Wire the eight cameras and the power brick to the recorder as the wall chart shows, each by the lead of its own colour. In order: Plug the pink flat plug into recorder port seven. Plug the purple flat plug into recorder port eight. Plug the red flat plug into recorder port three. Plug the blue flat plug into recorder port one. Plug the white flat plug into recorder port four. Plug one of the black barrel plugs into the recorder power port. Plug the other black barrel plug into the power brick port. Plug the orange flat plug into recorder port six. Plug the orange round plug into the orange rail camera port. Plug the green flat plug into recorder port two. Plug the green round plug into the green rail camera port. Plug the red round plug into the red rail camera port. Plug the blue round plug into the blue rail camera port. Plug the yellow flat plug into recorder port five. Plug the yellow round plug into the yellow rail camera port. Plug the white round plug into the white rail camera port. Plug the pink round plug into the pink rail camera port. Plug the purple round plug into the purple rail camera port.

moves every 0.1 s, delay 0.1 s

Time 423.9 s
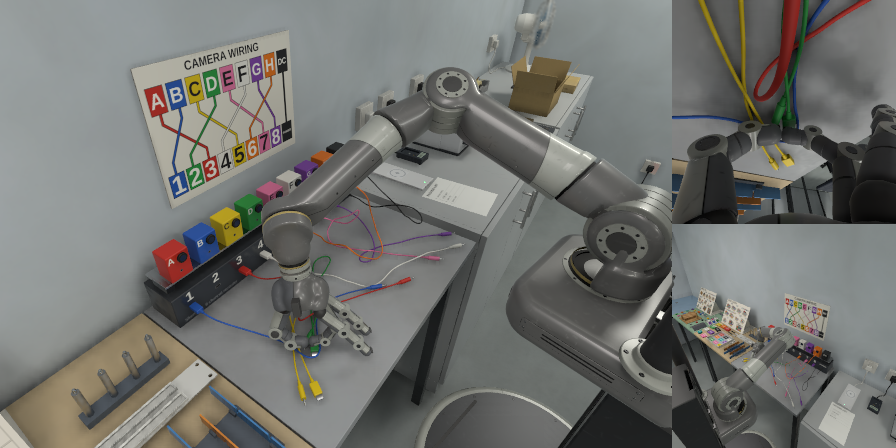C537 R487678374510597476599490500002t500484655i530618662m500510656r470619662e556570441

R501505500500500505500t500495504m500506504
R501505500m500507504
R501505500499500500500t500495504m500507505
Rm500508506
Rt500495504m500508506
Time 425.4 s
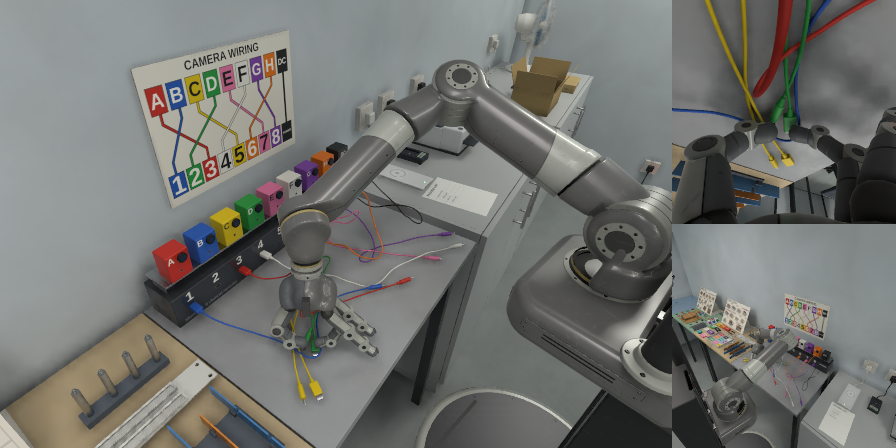C537 R487677374503597476600497500012t500480658i530625657m500516658r470624658e558569442

Rt500497502m500512508
hold
Rm500512509
Rt500498502
Rt500499501m500513509
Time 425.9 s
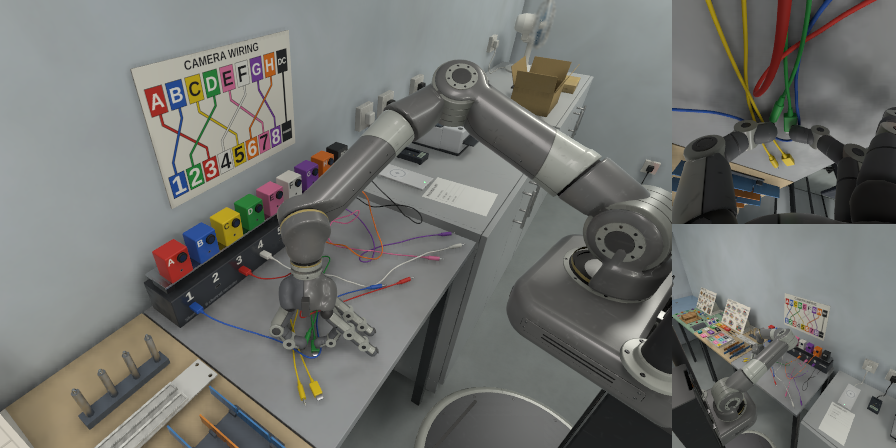C537 R487677374503597476600497500013t500479659i530625657m500516659r470624658e558569442

hold
hold
hold
Rm500514509
Rt500500501
R501506500t500501500
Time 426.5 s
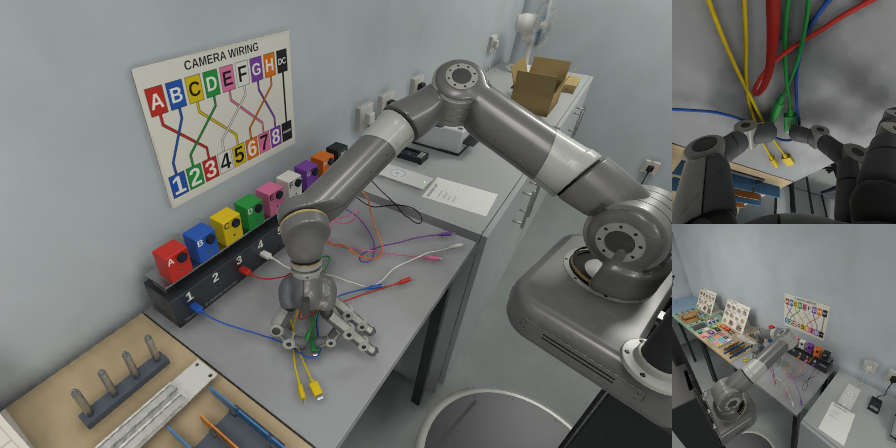C537 R487677374503597476600497500014t500479659i530625657m500516659r470624658e558569442

R502505500m500515509
R502505501500506500500
R502505501500514500500t500501499
R503506501500518500500
R503506501500518500500
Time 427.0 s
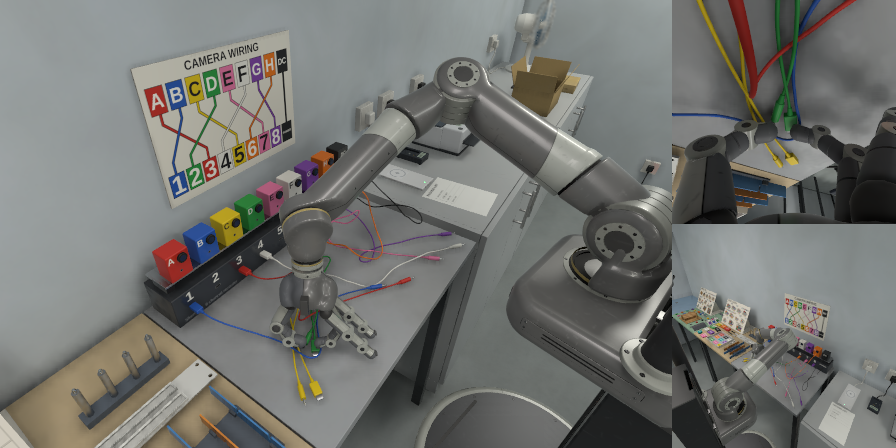C537 R487677375500597476599497487014t500480659i530625657m500518661r470624657e560566443

R503506501500518500500
R503506502499518500500e505498504
R503506501499518499500e505497503
R503506501500516499500m500512507e503496500
R503506500500510500500
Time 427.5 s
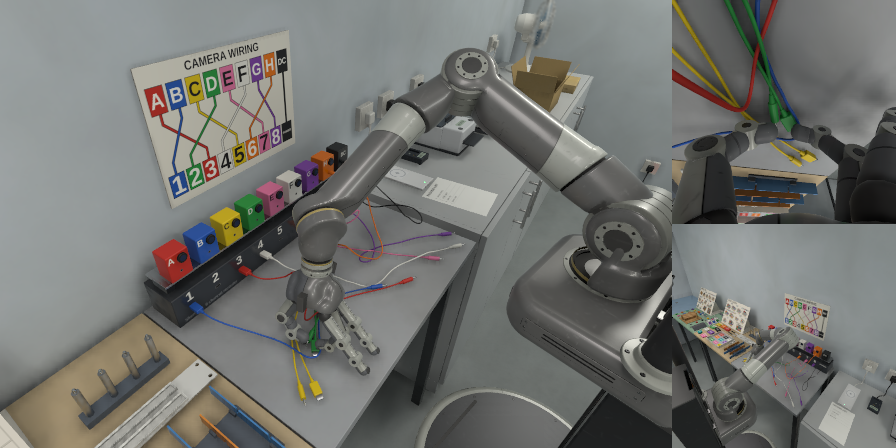C537 R487677375492597477589497454015t500480658i530625657m500519661r470624657e563563443

R502506500500504500500
Rm500511506
Rm500510506
hold
Rm500509506
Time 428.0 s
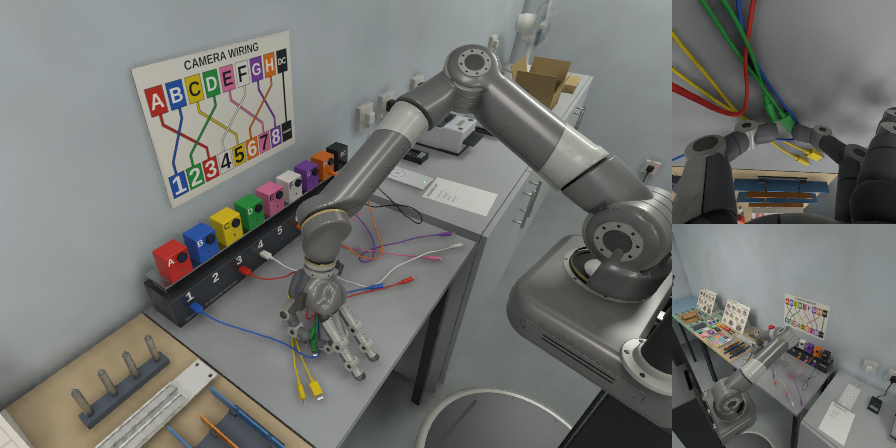C537 R487677376490597478586497449015t500480658i530625657m500519661r470624657e563562443

hold
Rm500508505
Rt500501499
Rm500507505
hold
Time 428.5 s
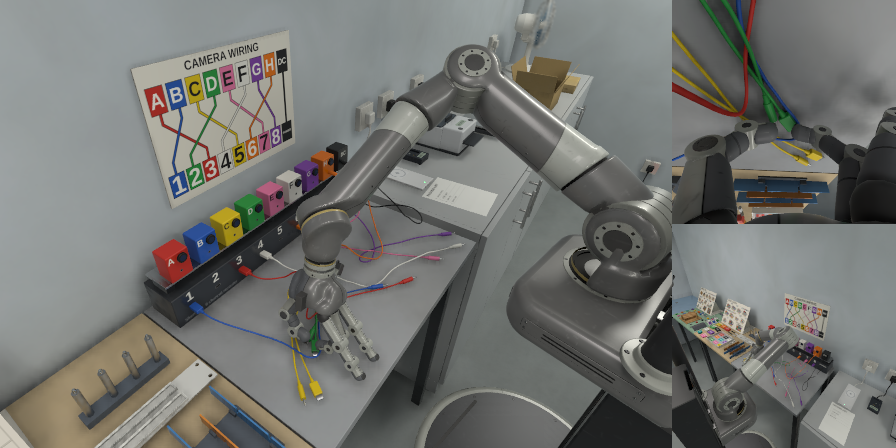C537 R487677375491597478586497449015t500481658i530625657m500519661r470624657e563562443

hold
Rm500507505
Rm500506505
hold
Rt500500501
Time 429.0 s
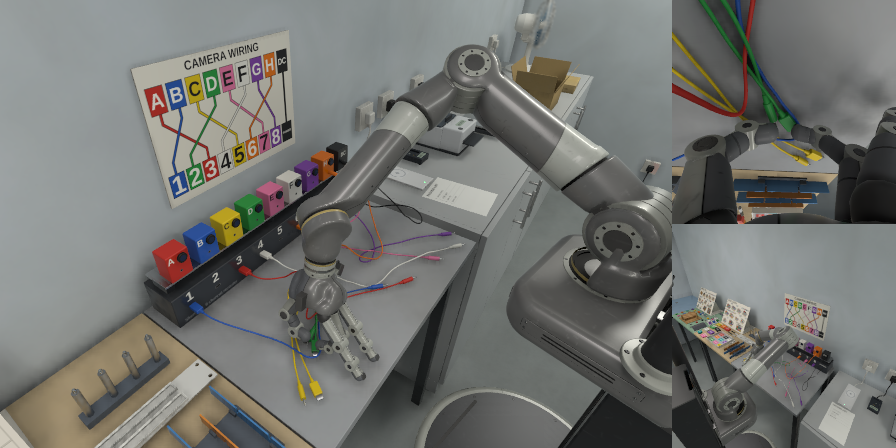C537 R487677375491597478586497449014t500481657i530625657m500519661r470624657e563562443

Rm500505505
hold
hold
Rt500499500
hold
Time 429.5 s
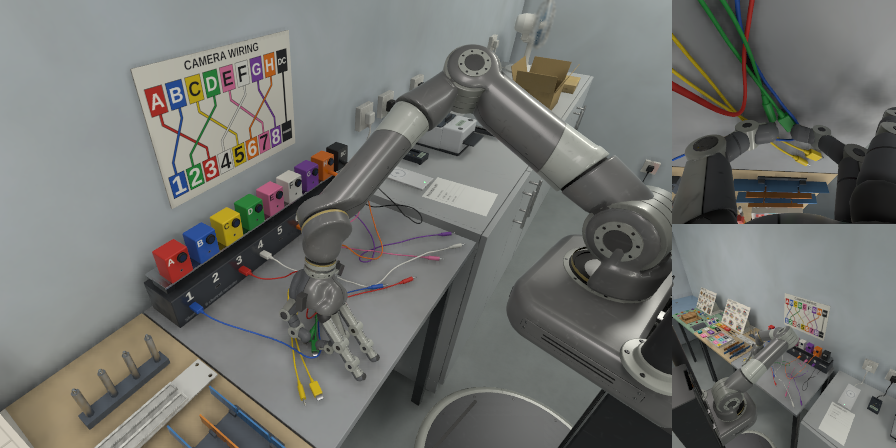C537 R487677375491597478586497449014t500481658i530625657m500518661r470624657e563562443

Rm500505505
hold
Rm500505504
hold
Rm500504504
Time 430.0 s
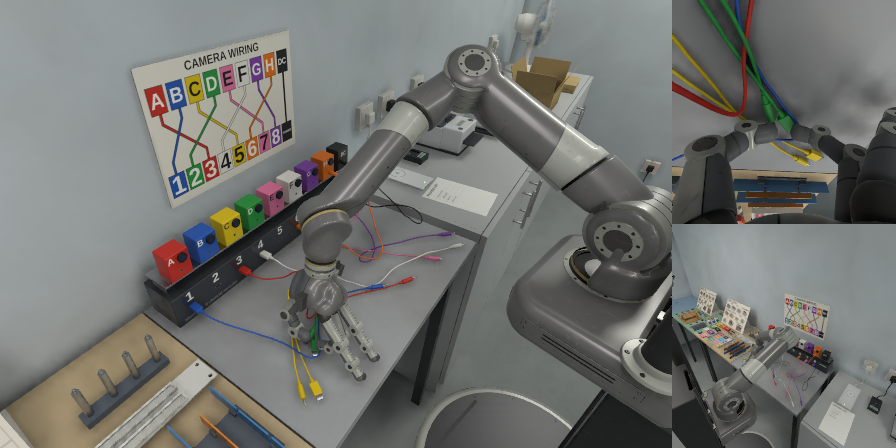C537 R488677375491597478586497449014t500480658i530625657m500518660r470624657e563562443

hold
Rt500501500
hold
hold
hold
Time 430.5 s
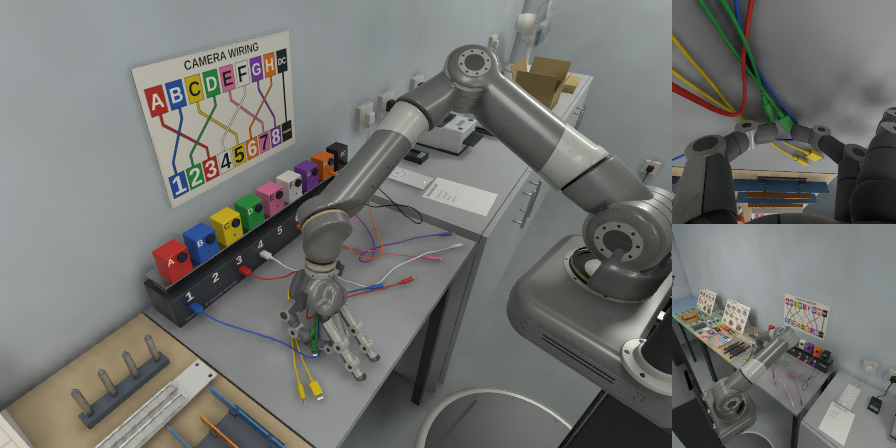C537 R488677375491597478586497449014t500481658i530625657m500518660r470624657e563562443

hold
hold
hold
Rm500503504
hold
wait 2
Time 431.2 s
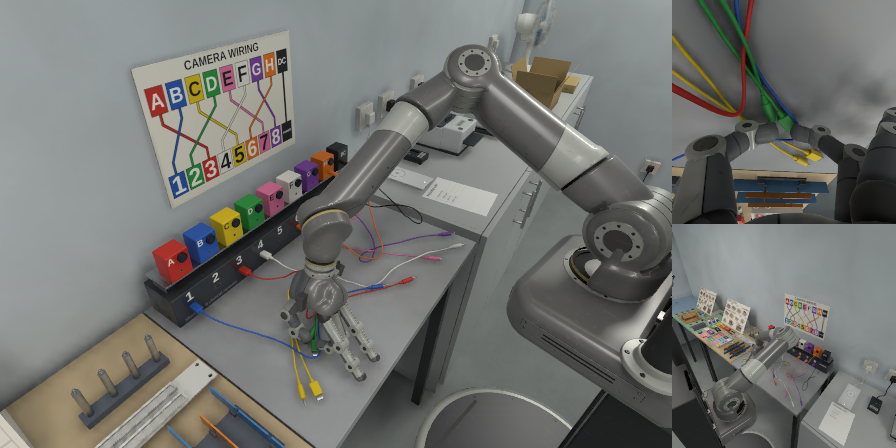C537 R488677375491597478586497449013t500481658i530625657m500518660r470624657e563562443

hold
hold
Rt500499500
hold
hold
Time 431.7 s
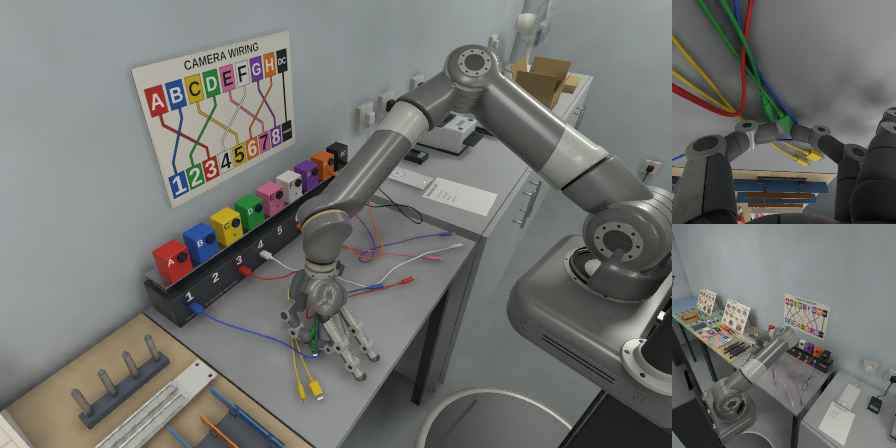C537 R488677375491597478586497449014t500480658i530625657m500518660r470624657e563562443

hold
hold
hold
hold
Rt500501500
hold
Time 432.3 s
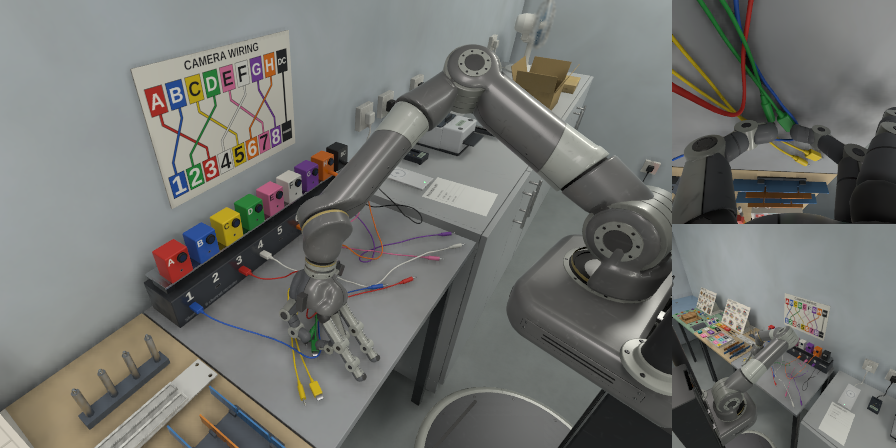C537 R488677375491597478586497449014t500480658i530625657m500518660r470624657e563562443

Rt500501499m500503503
hold
hold
hold
hold
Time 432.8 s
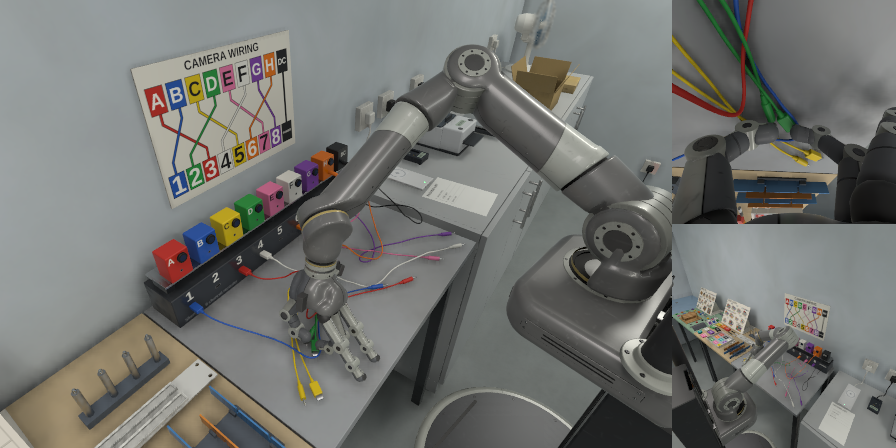C537 R488677375491597478586497449013t500481657i530625657m500518660r470624657e563562443

R500505501m500503504
R500504501t500499501
R500498501
R500494501500499500500t500498501m500505504
R501494500499495500500m500504502
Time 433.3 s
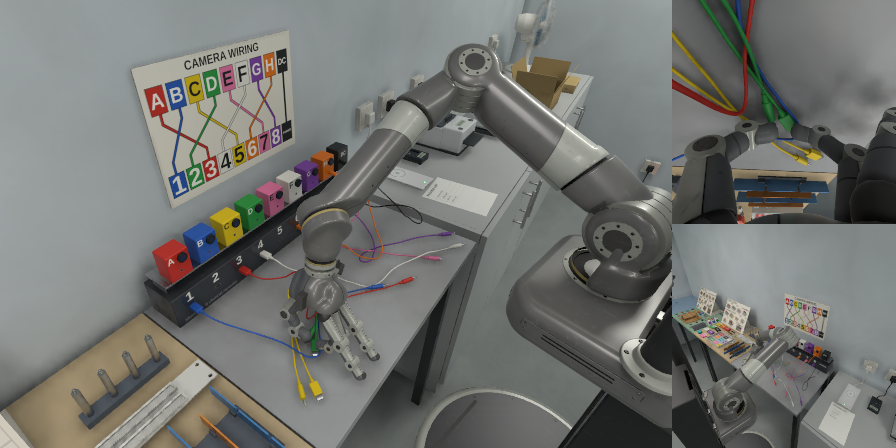C537 R488676376491597478586497449016t500480658i530625657m500520663r470624657e564561443

R501497499498491500500m500500498
R501500500497489500500m500498497
R500500500497488500500m500497497
R501499501498486500500
R503500501500483500500
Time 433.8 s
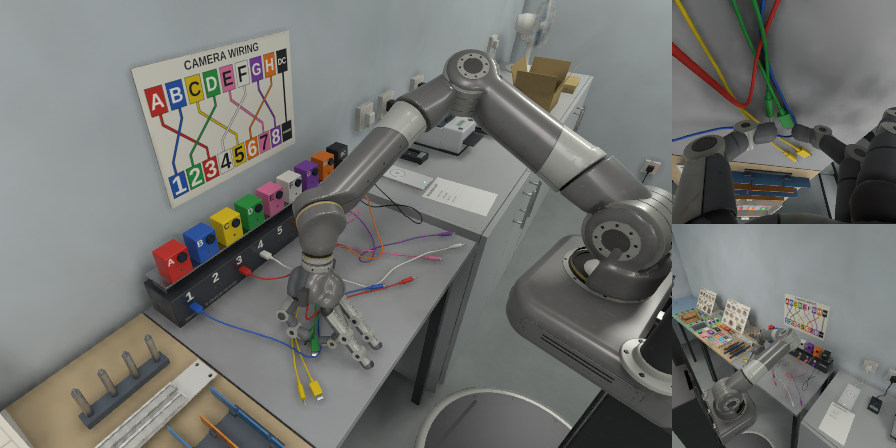C537 R488675375496596472595495470016t500479658i530625657m500519661r470624657e564566446

R502500502500482500500
R502500501500483500500
R501501502500485500500
R500502501500488500500
R499502500500493500500
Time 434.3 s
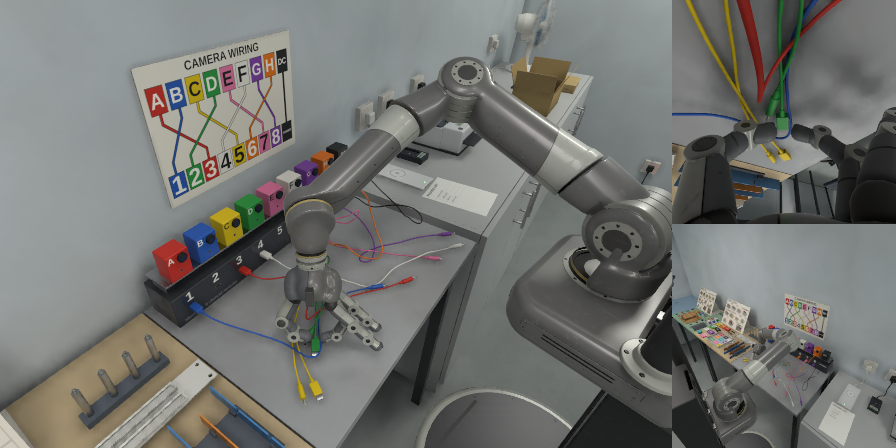C537 R489675376505596472600495500016t500479658i530625657m500519660r470624657e562569445

hold
hold
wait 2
R499502500
R499505500
R499506500
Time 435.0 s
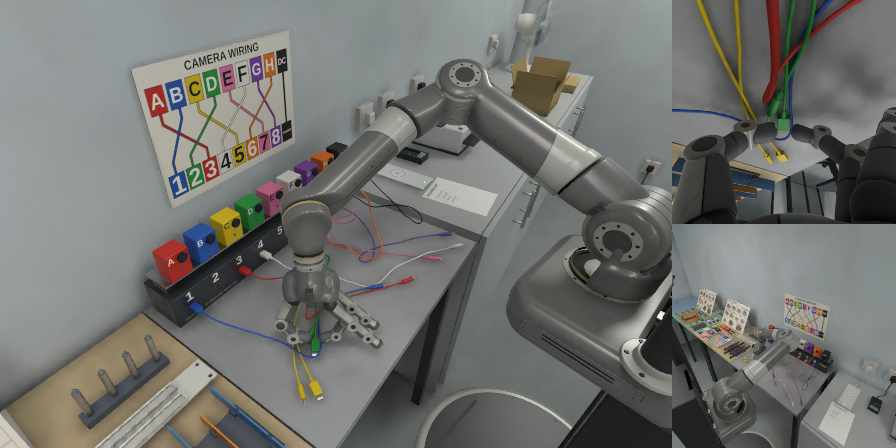C537 R489676376505596472600495502016t500479658i530625657m500519660r470624657e561570445

R499505501
R500505501
R501505500
R501504500
hold
